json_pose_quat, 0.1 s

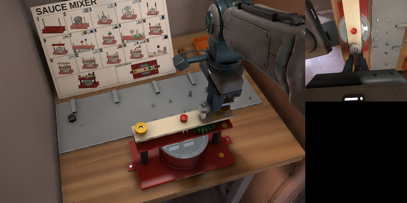R 384 -93 1089, 0 0 -100, 99 -16 0, 17. Camera 60 196 1599, 59 -24 -77, -42 -91 -4
{"arm": {"position": [0.384, -0.093, 1.089], "rotation": [0.001, 0.762, 0.647, -0.002], "gripper": 0.017}}

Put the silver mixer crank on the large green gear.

{"arm": {"position": [0.384, -0.093, 1.083], "gripper": 0.000}}
